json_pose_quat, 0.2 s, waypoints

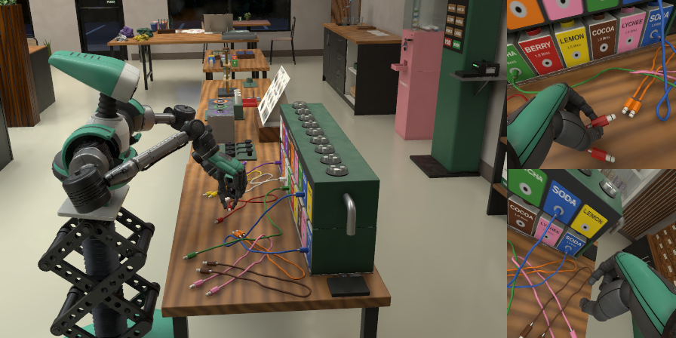R 470 -330 263, 1 -1 -100, 98 -18 1, 14, tips 15 27 124, 15 67 125, 6 43 74, -10 40 66, -22 39 60. L 456 -1 71, -3 -48 -88, -100 -1 5, 4, tips 17 -31 124, 16 -56 125, 7 -45 63, -10 -43 56, -22 -42 50. Base. Camera 480 -1735 875, 3 93 -36, 100 -4 -2
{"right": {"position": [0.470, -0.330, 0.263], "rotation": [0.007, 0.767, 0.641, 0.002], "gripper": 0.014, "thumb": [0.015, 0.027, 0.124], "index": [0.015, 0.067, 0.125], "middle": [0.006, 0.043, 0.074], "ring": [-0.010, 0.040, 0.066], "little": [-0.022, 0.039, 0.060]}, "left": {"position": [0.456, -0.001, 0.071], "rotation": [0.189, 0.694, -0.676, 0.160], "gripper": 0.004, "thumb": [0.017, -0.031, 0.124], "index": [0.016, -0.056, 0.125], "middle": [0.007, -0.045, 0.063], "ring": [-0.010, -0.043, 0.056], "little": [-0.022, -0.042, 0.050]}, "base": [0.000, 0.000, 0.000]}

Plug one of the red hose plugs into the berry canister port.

{"right": {"position": [0.471, -0.330, 0.263], "thumb": [0.015, 0.026, 0.124], "middle": [0.006, 0.044, 0.074], "little": [-0.021, 0.039, 0.060]}, "left": {"position": [0.480, 0.012, 0.074], "rotation": [0.176, 0.784, -0.568, 0.179], "gripper": 0.000, "thumb": [0.020, -0.059, 0.112], "index": [0.022, -0.028, 0.111]}}
